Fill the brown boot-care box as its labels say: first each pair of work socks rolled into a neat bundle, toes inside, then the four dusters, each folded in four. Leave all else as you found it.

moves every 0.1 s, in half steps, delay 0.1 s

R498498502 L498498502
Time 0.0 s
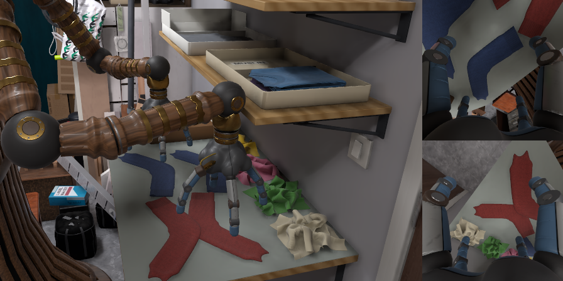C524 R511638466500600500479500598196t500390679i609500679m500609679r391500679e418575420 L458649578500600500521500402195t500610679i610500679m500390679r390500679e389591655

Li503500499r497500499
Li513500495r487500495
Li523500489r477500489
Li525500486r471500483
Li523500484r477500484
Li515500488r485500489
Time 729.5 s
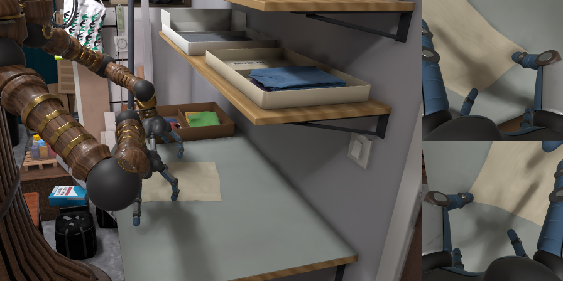C524 R457678536523597508595480477120t500430679i646500658m500570679r354500658e452602427 L457677608524597494403524504119t500569679i646500657m500431679r354500658e382607699

Lt500504501
R498500498t500499500m500497500 L500498500t500499501m500503500
R498488498t500507500m500492500 L498488500t500492500m500508500
R500478500500500500500t500511500m500488500 L500478500500502500500t500488500m500512500
R513482510497500504500t500512500m500488500e518486513 L512482504501504504500t500488499m500512500
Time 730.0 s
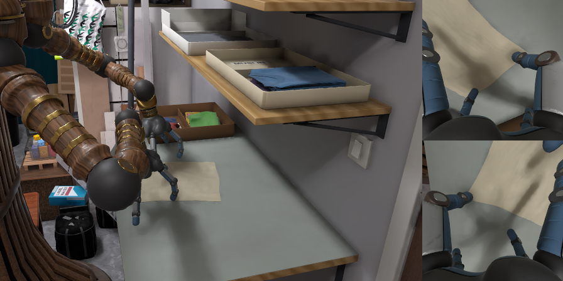C524 R457677535523597508595480477118t500430679i646500658m500567679r354500658e452602427 L456677608523597494403523504115t500568679i646500657m500433679r354500658e382607699

R526494518497498510500t500512500m500488500e526484526 L522492503505506509500t500488500m500512500
R535498521496498512500t500513500m500488500 L526500504504508513500t500488500m500512500
R535498521496498512500t500513500m500488500 L528498504504508513500t500488500m500512500
R531498521496498512500t500513500m500488500 L526498504504506511500t500488500m500512500
R531498523496500512500t500512500m500488500 L526498502504506511500t500489500m500512500
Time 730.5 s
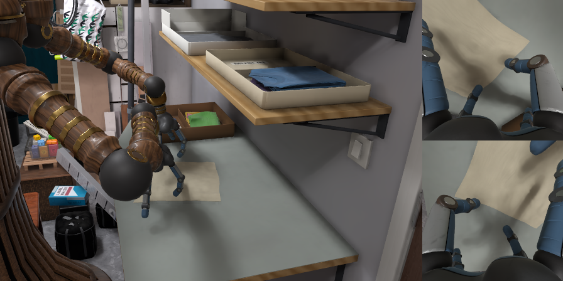C524 R464675540514599505597487478079t500451679i646500658m500549679r354500658e457599433 L462675610514599496402514511077t500548679i646500657m500451679r354500658e391602697

R531498521497500510500t500505498i499500501m500494498r501500501 L526498502504508511500t500493498i499500501m500510497r501500501
R531498521497498510500t500514495i495500505m500481493r505500505 L526498504504508511500t500499500i499500500m500501500r500500499
R533498521496498512500t500502500i501500500m500497500r499500500e523488534 L526498504504508511500t500498499m500502499
R529498521496500512500t500509497i498500502m500488496r502500502 L524498504502506510500t500488496i498500502m500516494r502500502
R516498513t500496503i502500498m500506504r498500498 L512498502501504506500t500499501i503500497m500500501r497500497
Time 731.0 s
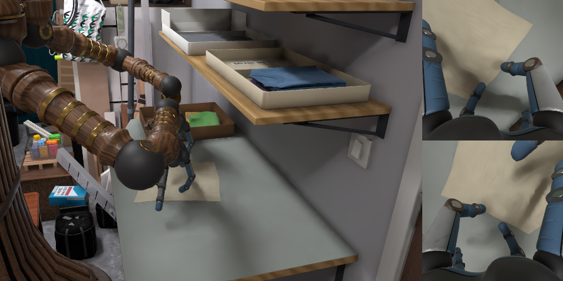C524 R473675546503600501598498480044t500467676i644500660m500531675r356500660e464597442 L469674611503600499402503518058t500539678i643500661m500461678r357500660e403598693

R504498503 L502498500t500497499i504500496m500505498r496500497
Ri502500498 Lt500506503i505500496m500493504r495500496
Ri504500497m500503501r496500497 Li503500497
Rt500499500 Li503500497
Ri502500498r497500497 Li505500496
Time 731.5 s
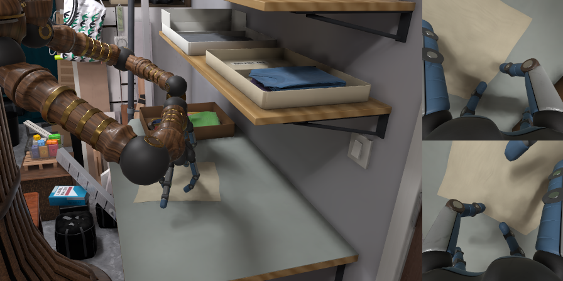C524 R475674548500600500598500480053t500464679i644500660m500537679r357500660e465597444 L471674611500600500402500520051t500536678i642500661m500465678r355500658e405597692

R500502500i501500499r499500499 L500500498i503500497
hold
R498500498 L498500498i505500496
Li505500496
hold
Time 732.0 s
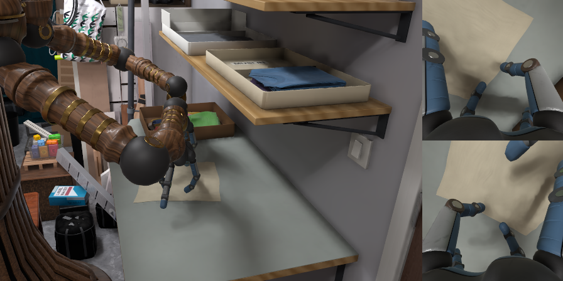C524 R475675548500600500598500480054t500463679i646500657m500537679r354500657e465597444 L471675611500600500402500520053t500537679i641500662m500464679r355500659e405597692

hold
R500508500500498500500 L501506496
R502516500 L501516494e509504491
R504520501 L499522494e509504491
R502522500 L499524496500498500500
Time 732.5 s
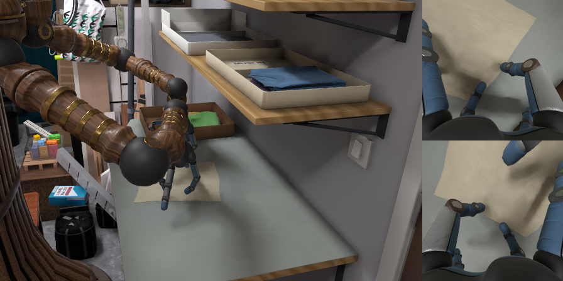C524 R476677548500600500598500480054t500463679i646500657m500537679r354500657e464598444 L472677610500600500402500520053t500537679i646500658m500464679r355500659e406597691

R500522500 L498522498
R498518500 L498518498
R498510500 L498510500
Lm500499500
hold
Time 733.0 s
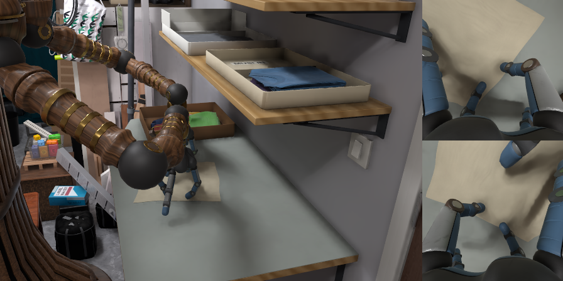C524 R476681548500600500598500481054t500463679i646500657m500537679r354500657e464600445 L472682610500600500402500519053t500537679i646500658m500464679r355500659e406600690

hold
Lt500490502m500507501
Lt500487500m500509499
Lt500487500m500510499
Lt500484496m500512496
L502504498t500483495m500512496
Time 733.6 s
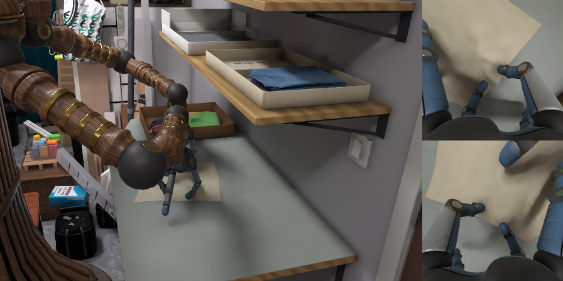C524 R476681548500600500598500481054t500463679i646500657m500537679r354500657e464600445 L471681610499600500402499519036t500526679i646500658m500471678r355500659e406600690

Rm499499501 Lt500483494m500512496
Lt500483493m500511496
Lt500482491m500511496
Lt500484491m500511495
hold
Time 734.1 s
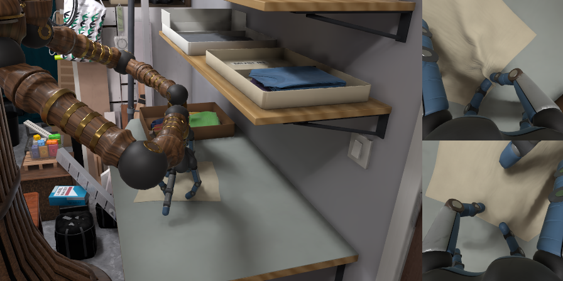C524 R476681548500600500598500481054t500463679i646500657m500536679r354500657e464600445 L472682610500600500402500519000t500504673i646500658m500484674r355500659e406600690

Lm500512494
hold
Rt500511501m500493501
Rt500512501
Rt500513500m500489498
R498508498t500516497m500487496
Rt500518495m500487495
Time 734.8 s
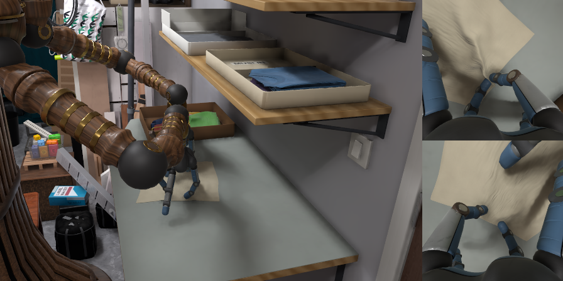C524 R476681548500600500598500481038t500473680i646500657m500531680r354500657e464600445 L472682610500600500402500519000t500503673i646500658m500483675r355500659e406600690

Rt500518493m500488495
Rt500519491m500488495
Rt500518490m500489496
Rt500516491m500489496
hold
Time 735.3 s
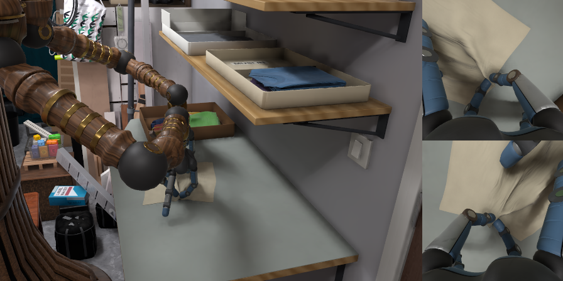C524 R476682548500600500598500480001t500496673i646500657m500517675r354500657e463601445 L472682610500600500402500519000t500503673i646500658m500483675r355500659e406600690

Rm500488494
Rm500487493
hold
R498498500 L498498500
R496486499 L498486500
R494472499e508484499 L496474499
R492466497 L496470499500502500500
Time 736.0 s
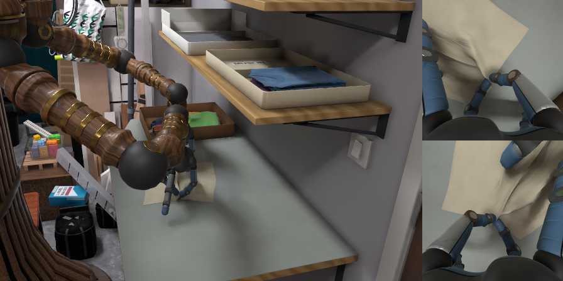C524 R476680548500600500598500481000t500498673i646500657m500517676r354500657e464600445 L472680610500600500402500519000t500503673i646500658m500483675r355500659e406599690

R490468499500502500500 L496468501
R484468498500504500500 L490468499502502500500
R478466497 L486468498500504500500
R474464498500504500500 L484464498500504500500
R470464498 L480462499500504500500e503478507
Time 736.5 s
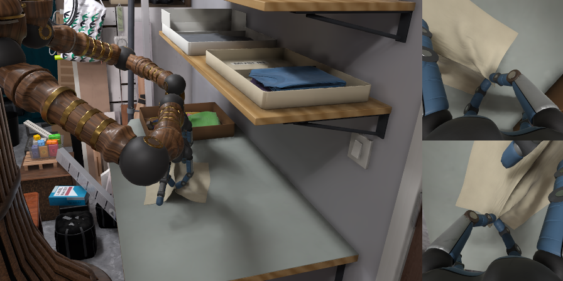C524 R472671547500600500598500478000t500498673i646500657m500517676r354500657e465597443 L470671610500600500402500522000t500503673i646500658m500483675r355500659e406596692

R468464497500504502500 L478462497500504500500
R468462497500504502500e506486501 L478462497500504500500
R466462497500504500500 L476462496500504502500
R468464497498504500500 L476462498500504502500
R468466499498506500500 L478464499500506500500
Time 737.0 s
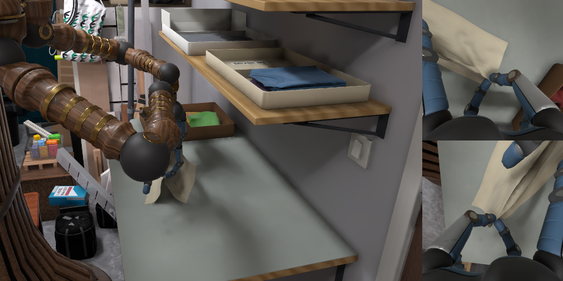C524 R463660547500600500597500474000t500498673i646500657m500517676r354500657e465594442 L464661609500600500403500525000t500503673i646500658m500483675r355500659e405591695

R466466499500506500500 L478466499500506500500
R468470497500504502500 L478468497
R470472498500504502500 L478470497502504500500
R472474498 L478472497
R472476498500502500500e507486505 L478474497500504502500e501484504
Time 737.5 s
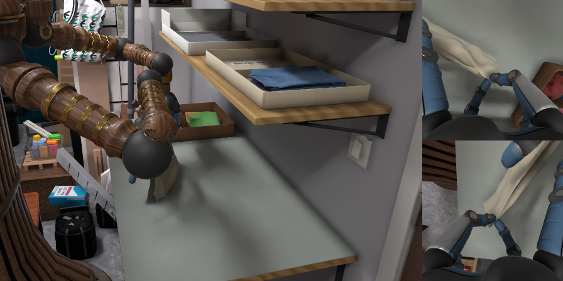C524 R455652546500600500595500470000t500498673i646500657m500517676r354500657e466593444 L458652609501600500405500530000t500503673i646500658m500483675r355500659e404587697

R474478498500504500500e516464504 L480476497500504502500e501484506
R476480496e518452503 L482478497500504500500
R484488498e510470501 L488488498
Re502492500
L498500498
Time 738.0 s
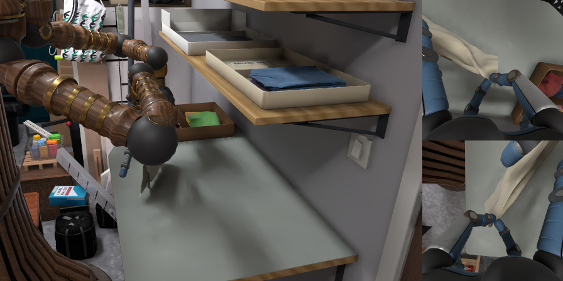C524 R450647546500600500595500468000t500498673i646500657m500517676r354500657e470585444 L454647608500600500405500533000t500503673i646500658m500483675r355500659e403583699

hold
hold
R498498500500502500500
hold
L496496499
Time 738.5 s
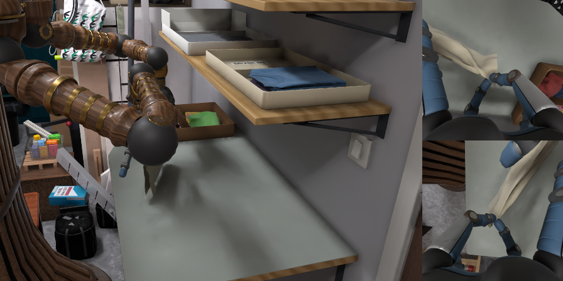C524 R450647546500600500594500467000t500498673i646500657m500517676r354500657e469585444 L454647608500600500405500532000t500503673i646500658m500483675r355500659e403583699

hold
L498498498
hold
hold
hold
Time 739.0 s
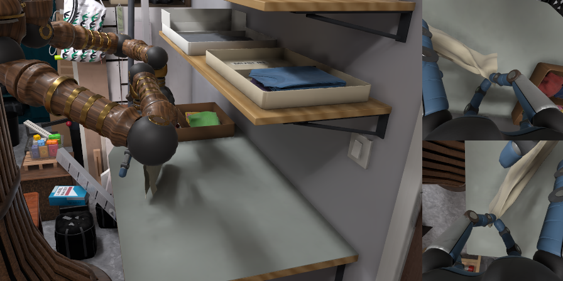C524 R450647546500600500594500467000t500498673i646500657m500517676r354500657e470585445 L454647608500600500405500532000t500503673i646500658m500483675r355500659e403583699

hold
hold
hold
hold
hold
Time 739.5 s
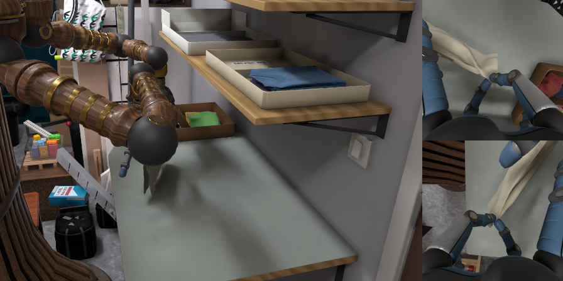C524 R450647546500600500594500467000t500498673i646500657m500517676r354500657e469585444 L454647608500600500405500532000t500503673i646500658m500483675r355500659e403583699

hold
hold
hold
hold
hold
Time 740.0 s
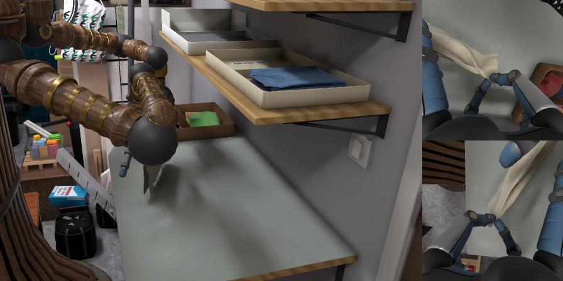C524 R450647546500600500594500467000t500498673i646500657m500517676r354500657e469585444 L454647608500600500405500532000t500503673i646500658m500483675r355500659e403583699

hold
hold
hold
hold
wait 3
R509508497500500498500 L510508500500500498500
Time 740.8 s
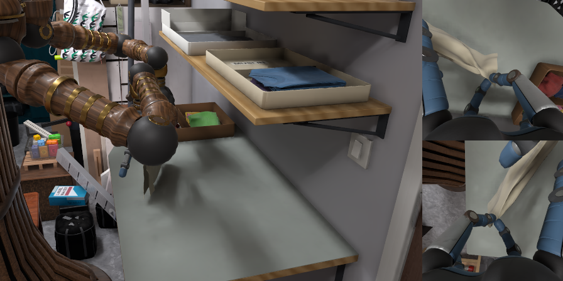C524 R450647546500600500594500467000t500498673i646500657m500517676r354500657e469585444 L454647608500600500405500532000t500503673i646500658m500483675r355500659e403583699

R519516495499500494500 L520516499499500496500
R525520494499500494500 L525520498499500494500
R527520496501500494500 L524520500501500492500
R527522496501500494500 L527522498501500492500
R527524494499500494500e499498496 L529524496499500494500
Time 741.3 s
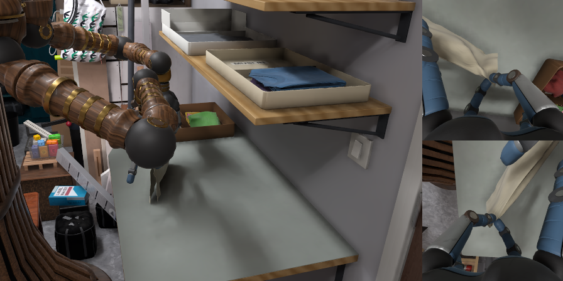C524 R456652545504600500594496467000t500498673i646500657m500517676r354500657e469586443 L461652608505600500406504532000t500503673i646500658m500483675r355500659e404586697

R529526496e499500496 L529526498
R531530497e495506493 L531528499
R533532497 L533532497
R533532497 L533534497
R533534497 L533534497
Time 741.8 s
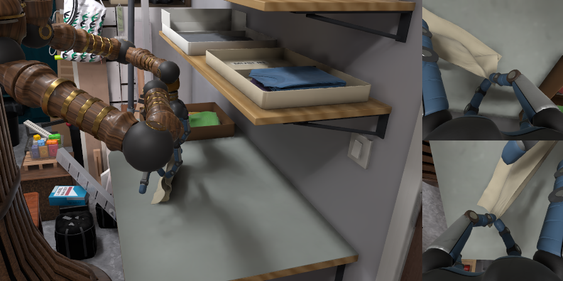C524 R465660544506600499594494467000t500498673i646500657m500517676r354500657e467587441 L469660608506600499406506532000t500503673i646500658m500483675r355500659e406589694

R533534497 L533532497
R533532499 L533532499e519508483
R535530497502500500500 L535530497500500500500
R535530497502500502500e498504500 L535528497500500502500
R535528497501500504500 L535528497501500504500
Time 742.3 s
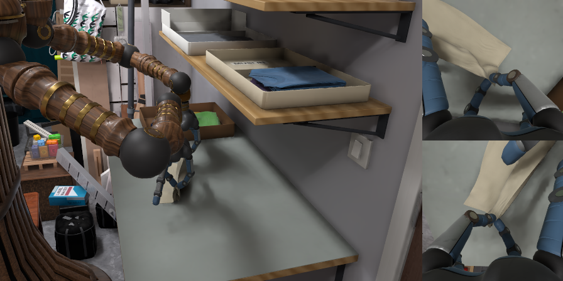C524 R476671544505600500594495467000t500498673i646500657m500517676r354500657e466590441 L480670607505600499406505532000t500503673i646500658m500483675r355500659e411593689

R533524497501500506500 L533526499501500504500
R531522497501500506500 L531522497499500504500
R531520499 L529518498499500504500
R529516498500500502500 L529516498
R527514498 L529514498
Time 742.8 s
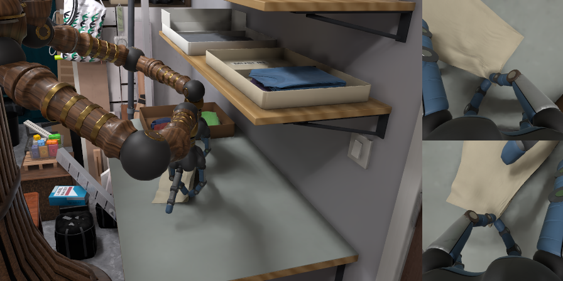C524 R485678543500600500595500468000t500498673i646500657m500517676r354500657e466592442 L489677606500600500405500533000t500503673i646500658m500483675r355500659e417595683

R525512498 L525512498
R514506498 L514506500
L504500499500500500500
hold
R498498500
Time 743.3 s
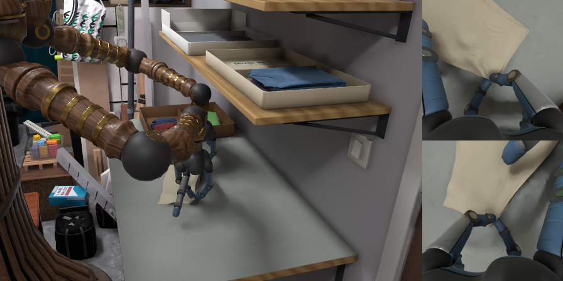C524 R490680543500600500595500468000t500498673i646500657m500517676r354500657e466593443 L494680606500600500405500533000t500503673i646500658m500483675r355500659e420596679

hold
hold
R498498502
hold
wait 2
R498494500t500504496m500500502e504494503 L498494500t500495495m500499503e506492499
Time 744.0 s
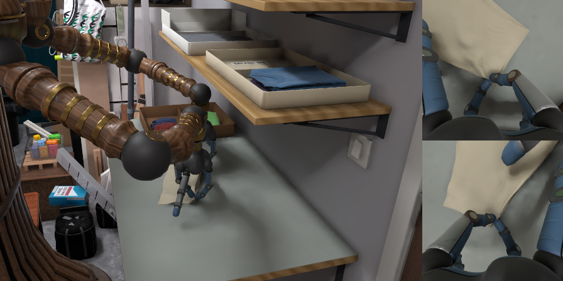C524 R490680543500600500595500468000t500498673i646500657m500517676r354500657e466593443 L494680606500600500405500533000t500503673i646500658m500483675r355500659e420596679

R498492500t500473507m500508504e504492501 L498492500t500527506m500491504
R498494500t500469505m500515503 Lt500531505m500483504
Rt500466505m500520502 Lt500533506m500480502
Rt500482501m500514500 Lt500518502m500486501
Rt500493501m500507500 Lt500507501m500494500
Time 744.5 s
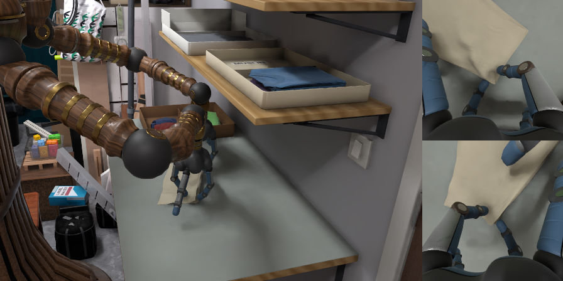C524 R490679543500600500595500468041t500469678i646500657m500530679r354500657e466592443 L494679606500600500405500533042t500530678i646500658m500469679r355500659e421595680

Rt500499501
R498498500 Lt500499500m500500499
R498494500t500501500 L498494500
R500488500 L500488500
R500484500 L500482502
R498480500 L498478500
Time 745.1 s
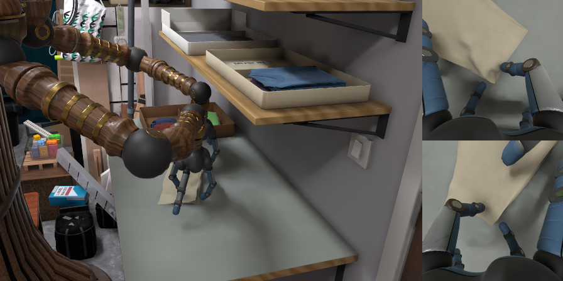C524 R490678543500600500595500468054t500463679i646500657m500537679r354500657e466591443 L494678606500600500405500533054t500537679i646500658m500463679r355500659e421594680

R498476500 L498476500
R500472500 L498474500
R500474500 L498476500
R498480500 L500480500
R498488500 L500486500
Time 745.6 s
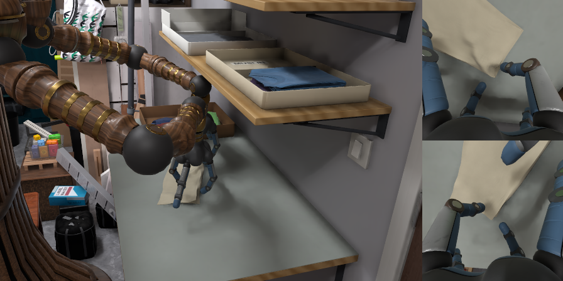C524 R490672543500600500595500468054t500463679i646500657m500537679r354500657e467589442 L494671606500600500405500533054t500537679i646500658m500463679r355500659e421592681

Re504494503 L498494500
hold
hold
R498496475502496498500
R500494449503492496500
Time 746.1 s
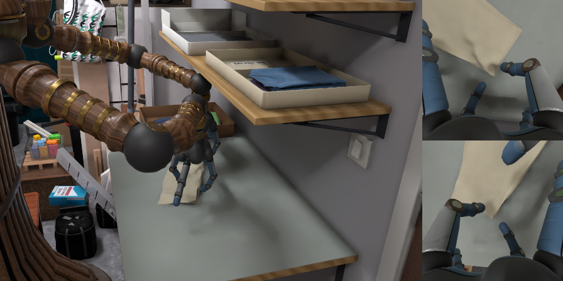C524 R490670543500600500595500468054t500463679i646500657m500537679r354500657e468588442 L494670606500600500405500533054t500537679i646500658m500463679r355500659e422591681

R499494441503490494500e474488446
R496496445503488494500e475486450
R495496453503486496500e476488456
R492496460503484496500
R487496464501478496500
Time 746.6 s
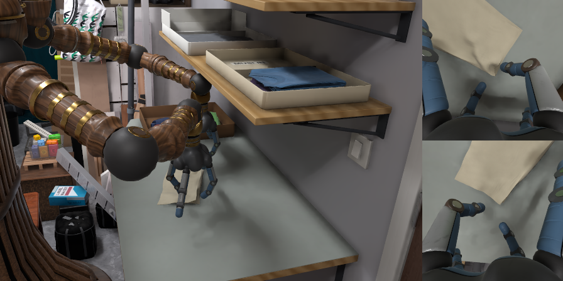C524 R490669529504600503597497478054t500463679i646500657m500537679r354500657e460585427 L494670606500600500405500533054t500537679i646500658m500463679r355500659e422591681

R485496467501474496500
R484496469503472496500
R481498467503470496500
R476498468503468494500e477476466
R476496472501468494500e480476471
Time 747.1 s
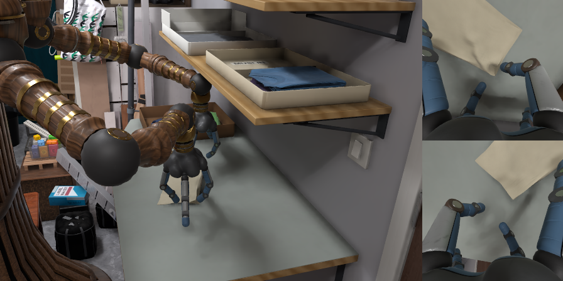C524 R486669520507600506600493503054t500463679i646500657m500537679r354500657e452581416 L494670606500600500405500533054t500537679i646500658m500463679r355500659e422591681

R474496474501466496500e478480470
R473496476503466496500
R473498478503466494500
R473498480503464494500
R474498482501464494500
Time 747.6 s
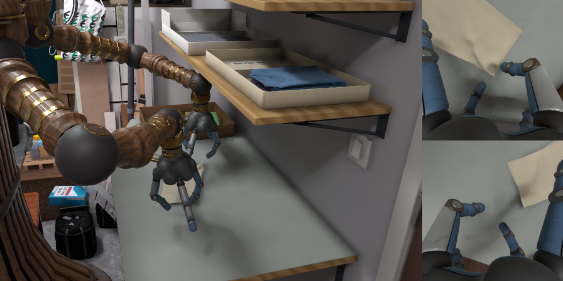C524 R479668513510599512592487536054t500463679i646500657m500537679r354500657e445575407 L494670606500600500405500533054t500537679i646500658m500463679r355500659e422591681

R476498484501466494500
R474500486501466494500e486474484
R474500484501466494500
R476498486501466492500
R475498488501468492500
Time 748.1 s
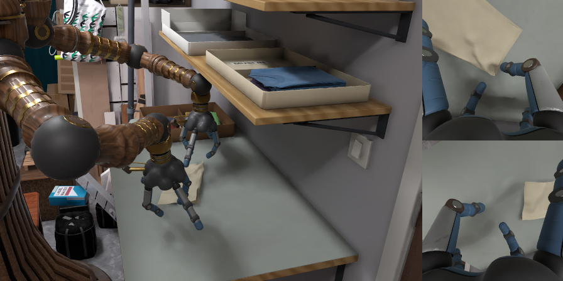C524 R473668508511598516574481565054t500463679i646500657m500537679r354500657e439568400 L494670606500600500405500533054t500537679i646500658m500463679r355500659e422591681

R475498488501470494500
R477498489501470494500
R479498491501472494500
R479500491499472496500
R481500493499474496500
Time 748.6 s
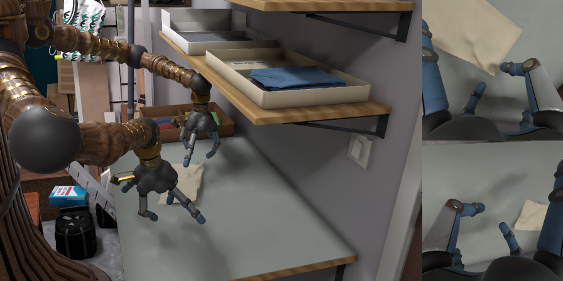C524 R467668505512597521550476583054t500463679i646500657m500537679r354500657e433563396 L494670606500600500405500533054t500537679i646500658m500463679r355500659e422591681

R481500493501474496500e495476493
R481500493501476494500e496478497
R482498497501476494500
R482498497501476496500
R484500498501480496500
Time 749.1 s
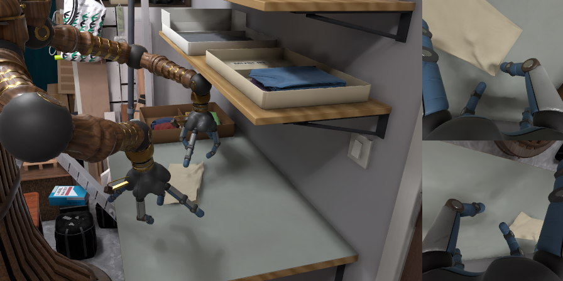C524 R462669503512596524526474593054t500463679i646500657m500537679r354500657e431557394 L494670606500600500405500533054t500537679i646500658m500463679r355500659e422591681

R490500499500488498500
R494498499
hold
hold
hold
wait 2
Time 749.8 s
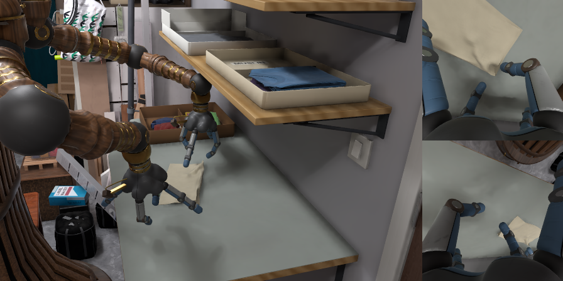C524 R460669502511596525516473595054t500463679i646500657m500537679r354500657e431554394 L494670606500600500405500533054t500537679i646500658m500463679r355500659e422591681

R497498504
hold
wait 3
L496500497500504500500
L494500489500512500500
L491500480500520500500e506508487
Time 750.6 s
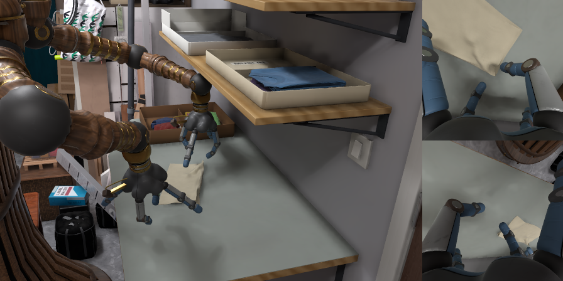C524 R460669502511596525516473595054t500463679i646500657m500537679r354500657e431554394 L494670606500600500406500534054t500537679i646500658m500463679r355500659e422591681

L488500474500528500500e505520482
L485502467500536500500e507526479
L484504461500542500500e508530475
L482502457500546500500e506532473
L479502454500550500500e506534471
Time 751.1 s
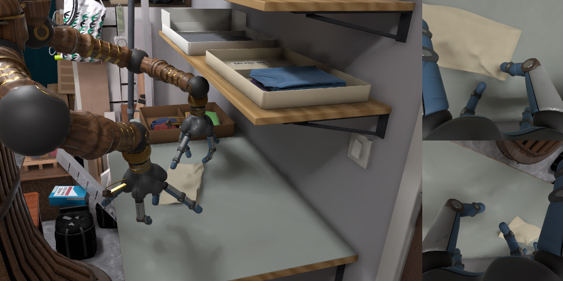C524 R460669502511596525516473595054t500463679i646500657m500537679r354500657e431554394 L491671597499600500420499560054t500537679i646500658m500463679r355500659e423596676

L477502454500552500500e504536470
L477500454500552500500e505536468
L478500456500552498500e503536468
L478502458500550498500e501534470
L476500460498546500500e501532470
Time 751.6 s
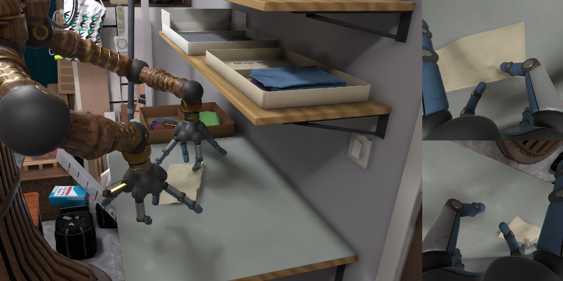C524 R460669502511596525516473595054t500463679i646500657m500537679r354500657e431554394 L486671584500600500460499591054t500537679i646500658m500463679r355500659e424606668

L479498466500542500500e500530474
L480500471500538500500e500526476
L483498477500530500500e499520480
L486498484500524500500e500514484
L490500488500516500500e500512488
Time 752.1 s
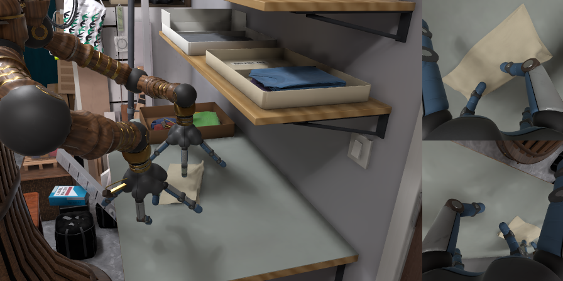C524 R460669502511596525516473595054t500463679i646500657m500537679r354500657e431554394 L481671575500600500498500600054t500537679i646500658m500463679r355500659e424613662

L495498493500508500500e501506492
hold
hold
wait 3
L497500504
hold
